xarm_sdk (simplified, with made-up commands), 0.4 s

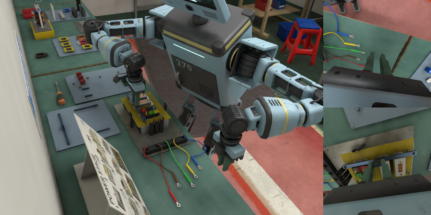R 338 -142 104, -1 1 -100, -34 -94 0, 23. L 403 390 143, 1 0 -100, 32 95 0, 17. Base. Camera 1060 684 911, -59 -54 -61, -69 72 3
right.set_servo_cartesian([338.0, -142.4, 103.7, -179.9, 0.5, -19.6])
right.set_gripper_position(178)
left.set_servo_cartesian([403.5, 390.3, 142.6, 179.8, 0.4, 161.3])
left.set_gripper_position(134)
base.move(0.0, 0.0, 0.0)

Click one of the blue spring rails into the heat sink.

right.set_servo_cartesian([338.0, -142.2, 86.6, -179.8, 0.4, -19.6])
right.set_gripper_position(2)
left.set_servo_cartesian([403.4, 390.4, 142.6, 179.8, 0.4, 161.3])
base.move(-0.1, 0.0, 0.0)
